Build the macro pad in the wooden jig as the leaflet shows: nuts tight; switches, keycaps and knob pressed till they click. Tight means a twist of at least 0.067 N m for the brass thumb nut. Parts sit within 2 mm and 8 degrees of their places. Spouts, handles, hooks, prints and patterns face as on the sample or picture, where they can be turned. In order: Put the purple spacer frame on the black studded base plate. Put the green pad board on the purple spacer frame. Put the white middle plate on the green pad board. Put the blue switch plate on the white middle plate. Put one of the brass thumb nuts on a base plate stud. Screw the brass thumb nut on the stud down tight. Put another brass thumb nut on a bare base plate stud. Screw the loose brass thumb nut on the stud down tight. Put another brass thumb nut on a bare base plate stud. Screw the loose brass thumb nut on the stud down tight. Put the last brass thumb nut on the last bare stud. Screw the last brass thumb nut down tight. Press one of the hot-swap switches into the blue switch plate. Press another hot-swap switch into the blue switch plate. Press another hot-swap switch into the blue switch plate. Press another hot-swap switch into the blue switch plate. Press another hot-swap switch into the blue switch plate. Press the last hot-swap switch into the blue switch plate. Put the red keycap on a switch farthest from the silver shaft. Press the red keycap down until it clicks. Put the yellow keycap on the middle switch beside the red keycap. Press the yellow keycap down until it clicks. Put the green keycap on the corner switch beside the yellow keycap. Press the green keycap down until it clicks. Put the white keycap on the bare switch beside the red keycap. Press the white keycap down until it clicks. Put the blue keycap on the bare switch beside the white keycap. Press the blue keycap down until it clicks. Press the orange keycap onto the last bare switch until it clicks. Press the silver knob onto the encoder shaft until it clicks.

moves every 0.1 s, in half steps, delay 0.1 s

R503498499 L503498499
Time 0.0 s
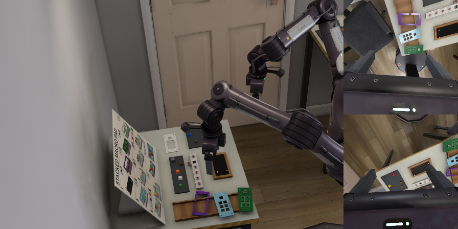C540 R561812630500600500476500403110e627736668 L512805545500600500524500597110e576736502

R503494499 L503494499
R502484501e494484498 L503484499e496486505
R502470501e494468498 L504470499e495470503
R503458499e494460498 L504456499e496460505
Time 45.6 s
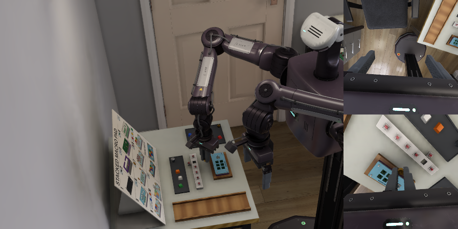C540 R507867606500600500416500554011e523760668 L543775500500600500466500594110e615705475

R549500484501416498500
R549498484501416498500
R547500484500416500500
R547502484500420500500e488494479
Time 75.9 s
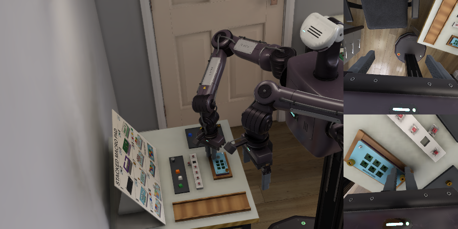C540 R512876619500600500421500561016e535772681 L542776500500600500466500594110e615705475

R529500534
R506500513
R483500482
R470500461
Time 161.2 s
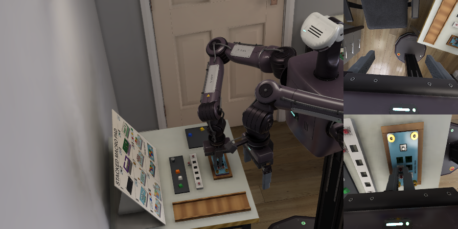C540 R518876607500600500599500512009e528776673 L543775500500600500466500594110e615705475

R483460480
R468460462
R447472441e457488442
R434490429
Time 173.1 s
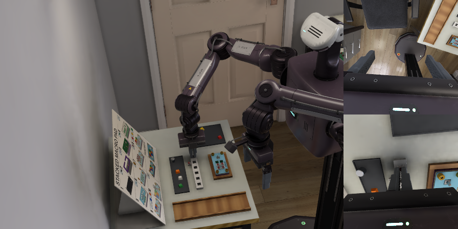C540 R492878624500600500599500513003e530772676 L543775500500600500466500594110e615705475

hold
R503486499
R504470499
R512450495
R525442487
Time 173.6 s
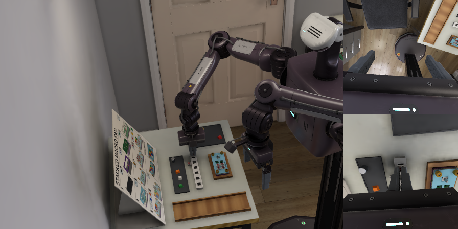C540 R492874624500600500599500513003e531771677 L543775500500600500466500594110e615705475

R555454473
R580472460
R592492456
R587506456
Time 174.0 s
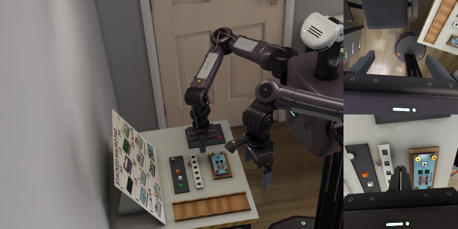C540 R505866617499600500599501513003e533769680 L543775500500600500466500594110e615705475

R563520468e485508483
R538530481e486508485
R518528491e490510486
R506520500
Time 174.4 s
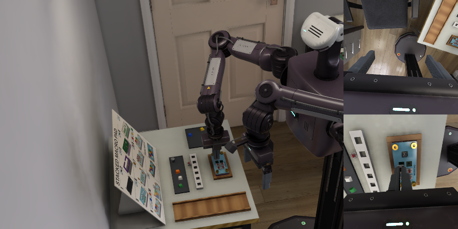C540 R517871611500600500599500513003e531771677 L543775500500600500466500594110e615705475

R502510501
hold
hold
hold
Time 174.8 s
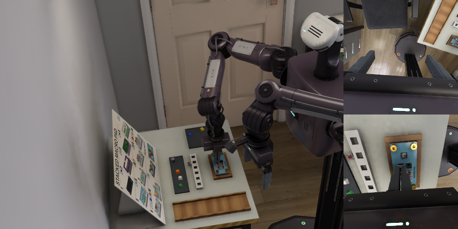C540 R518873611500600500599500513003e531772677 L543775500500600500466500594110e615705475

R502500501
R502502501
R502504501
R503504499
R503506499
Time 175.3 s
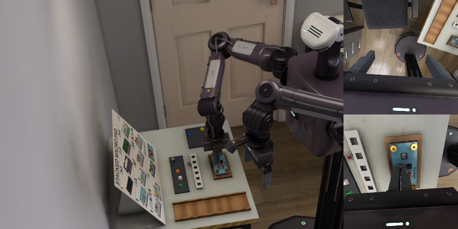C540 R517874611500600500599500513003e531772676 L543775500500600500466500594110e615705475

R503508499
hold
hold
hold
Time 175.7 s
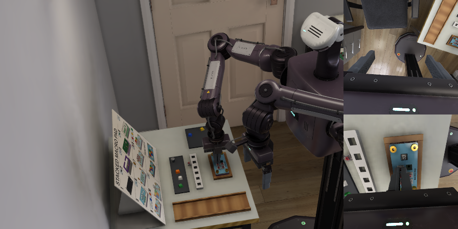C540 R517875611500600500599500513003e530773676 L543775500500600500466500594110e615705475

R503502499
R503506499
R503508499
R503508499
R503512499
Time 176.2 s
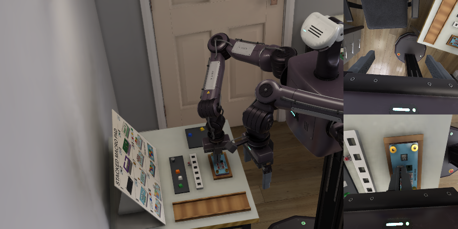C540 R517876611500600500599500513003e530773676 L543775500500600500466500594110e615705475

R503516499
hold
hold
R503506499
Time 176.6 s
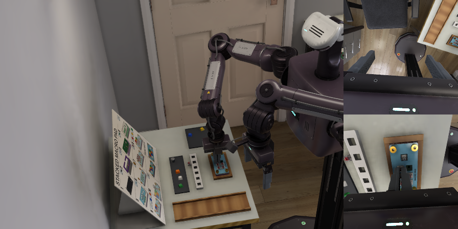C540 R517876611499600500599500513003e530773676 L543775500500600500466500594110e615705475

R503498499498500499510
R503498499498500499507
hold
R503498499
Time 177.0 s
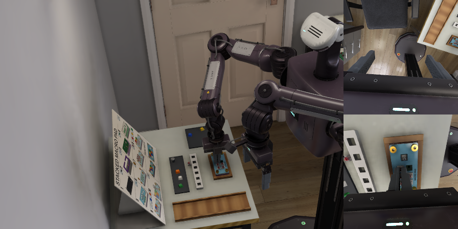C540 R517876611500600500599500513003e530773676 L543776500500600500466500594110e615705475

hold
hold
hold
hold
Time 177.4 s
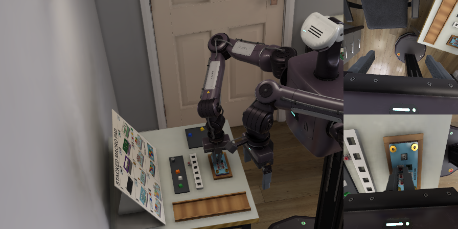C540 R518875611500600500599500513009e530773676 L543775500500600500466500594110e615705475

R502498501
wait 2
R500484500
R496470501500498500511
R476460503500496500500
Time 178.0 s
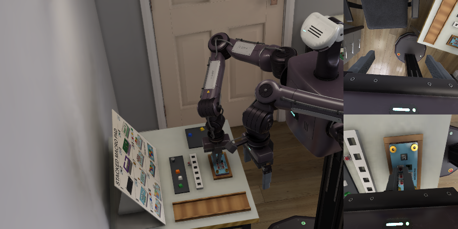C540 R517874611500600500599500513009e531772677 L543775500500600500466500594110e615705475

R452458506502492501500
R424472509502488501500
R404492511500486500500e478488476
R404510511500484500500
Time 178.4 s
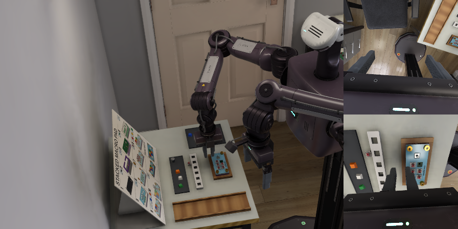C540 R507867613500600500598500519020e530770676 L543775500500600500466500594110e615705475

R415520511500486500500
R448532506500492500500
R476536503499496502500
R496530501
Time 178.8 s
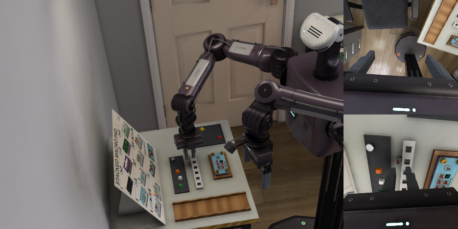C540 R488871615501600500596499528020e525770670 L543776500500600500466500594110e615705475

R502518501
R502508501
R502502501
R503500499
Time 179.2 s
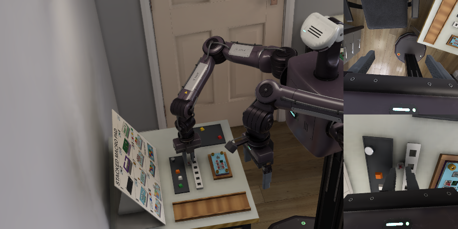C540 R487876615500600500596500529020e525772669 L543775500500600500466500594110e615705475

hold
hold
R503500499
R502504501
R502508501
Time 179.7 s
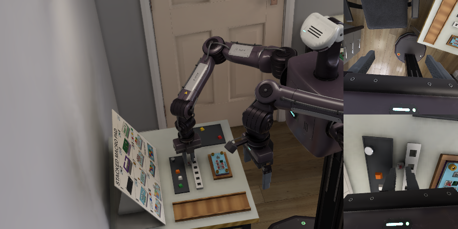C540 R487876615500600500596500529020e525772669 L543775500500600500466500594110e615705475

R503510499
R503508499
R502506501
hold
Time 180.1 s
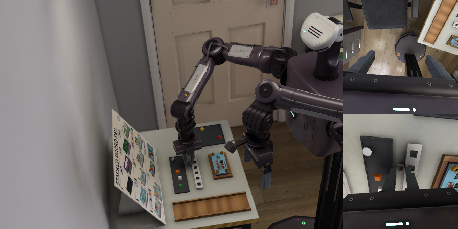C540 R487879615500600500596500529020e524773668 L543775500500600500466500594110e615705475

hold
R502498501500500500480
hold
hold
hold
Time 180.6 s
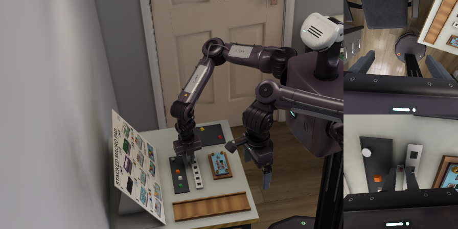C540 R487879615500600500596500529020e524773668 L543775500500600500466500594110e615705475

hold
hold
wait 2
R503484499
R504466499
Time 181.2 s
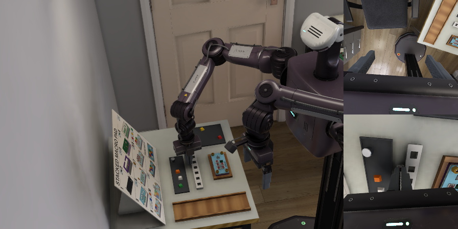C540 R487879615500600500596500529003e524773668 L543775500500600500466500594110e615705475

R517446499500502500500
R537436497500504500500
R571450493502510501500
R604474491502514501500e523492528
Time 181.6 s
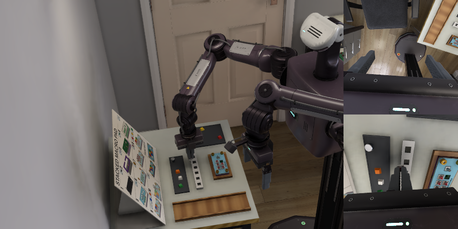C540 R491869615500600499596500527003e527770672 L543775500500600500466500594110e615705475

R619492489500516500500e522498524
R614504490499516497500e516502516
R588522492499512497500e508512507
R554532494500506500500
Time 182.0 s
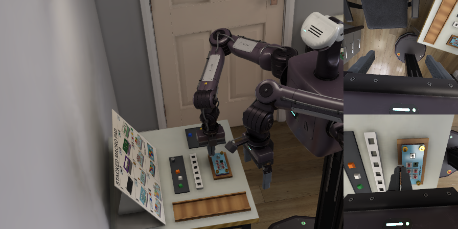C540 R515866613500600500599500516003e532769679 L543775500500600500467500594110e615705475

R528530496
R509522499500502500500
R503510499
R502502501
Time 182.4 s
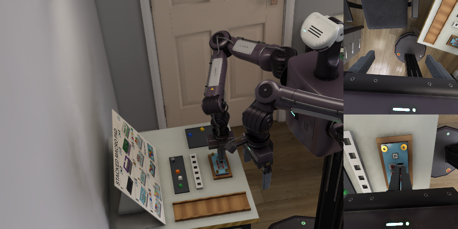C540 R522872612500600500599500513003e532772678 L543775500500600500466500594110e615705475

hold
R502498501
hold
hold
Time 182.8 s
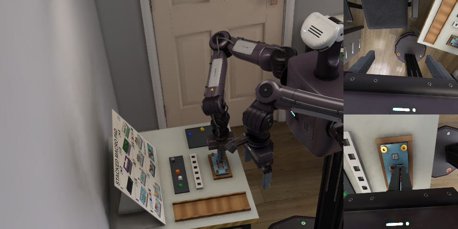C540 R522873612500600500599500512003e532772678 L543775500500600500466500594110e615705475

R503500499
R503502499
R502504501
R502506501
R503506499
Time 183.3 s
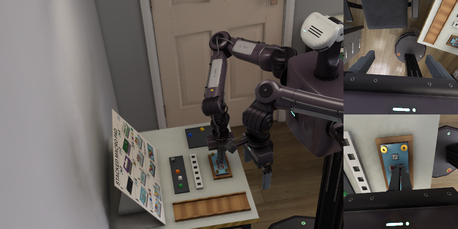C540 R522874612500600500599500512003e532772678 L543775500500600500466500594110e615705475

R503508499
hold
hold
hold
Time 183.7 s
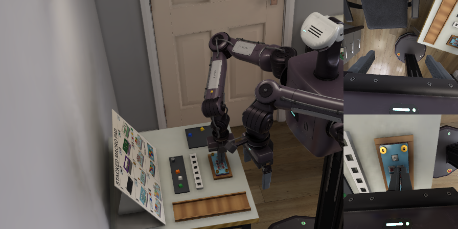C540 R522875612500600500599500512003e532773677 L543775500500600500466500594110e615705475

R503502499
R503506499
R503508499
R503508499
R503512499
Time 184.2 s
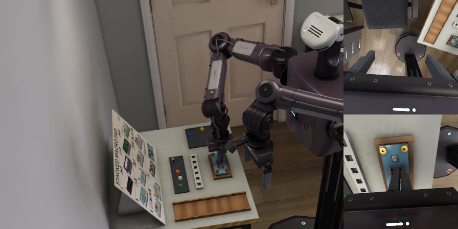C540 R522876612500600500599500512003e531773677 L543775500500600500466500594110e615705475

R503514499
R503516499
hold
hold
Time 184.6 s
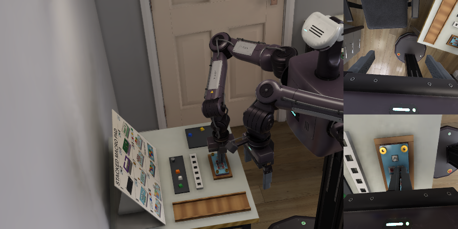C540 R522876612499600500599501512003e531773677 L543775500500600500466500594110e615705475

R503506499
R503498499498500499510
R503498499498500499507
R503498499500500500500
hold
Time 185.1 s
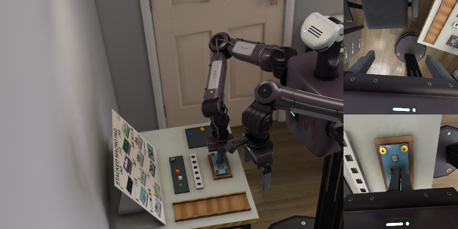C540 R522876612500600500599500512003e532773678 L543776500500600500466500594110e615705475

hold
R502498501
hold
hold
hold
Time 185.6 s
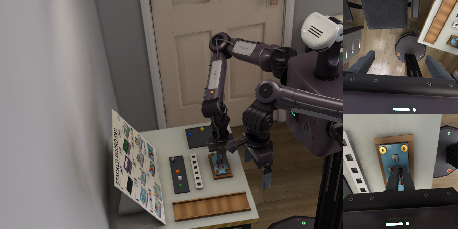C540 R522875612500600500599500512009e532773677 L543775500500600500466500594110e615705475

hold
R501482503
R503464509498498499515
R504458539494492500500
R505462575492484499500
